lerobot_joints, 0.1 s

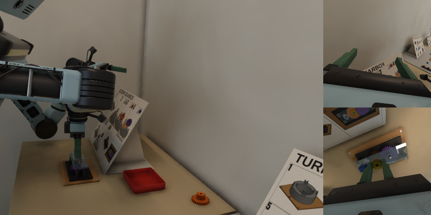R joints 113 5 -102 107 -97 79 -76, 355 49 71, 0 0 -100, -2 -100 0, 27. L joints 47 18 18 134 59 -75 158, 515 264 348, 84 -53 -6, -54 -82 -18, 110. Torso joints 413. Base. Camera 367 -894 428, 29 94 -19, 96 -28 7
{"right_j1.pos": 112.7, "right_j2.pos": 4.7, "right_j3.pos": -102.2, "right_j4.pos": 107.1, "right_j5.pos": -97.0, "right_j6.pos": 79.2, "right_j7.pos": -75.7, "right_grip.pos": 24, "left_j1.pos": 47.5, "left_j2.pos": 18.2, "left_j3.pos": 18.0, "left_j4.pos": 134.3, "left_j5.pos": 58.8, "left_j6.pos": -75.3, "left_j7.pos": 158.4, "left_grip.pos": 100, "t1.pos": 413.3, "forward.pos": 0.0, "left.pos": 0.0, "turn_left.pos": 0.0}

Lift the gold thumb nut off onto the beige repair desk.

{"right_j1.pos": 113.8, "right_j2.pos": 4.6, "right_j3.pos": -103.2, "right_j4.pos": 107.1, "right_j5.pos": -96.3, "right_j6.pos": 77.9, "right_j7.pos": -104.0, "right_grip.pos": 19, "left_j1.pos": 47.5, "left_j2.pos": 18.2, "left_j3.pos": 18.0, "left_j4.pos": 134.3, "left_j5.pos": 58.8, "left_j6.pos": -75.3, "left_j7.pos": 158.5, "left_grip.pos": 100, "t1.pos": 413.2, "forward.pos": -0.1, "left.pos": 0.0, "turn_left.pos": 0.0}
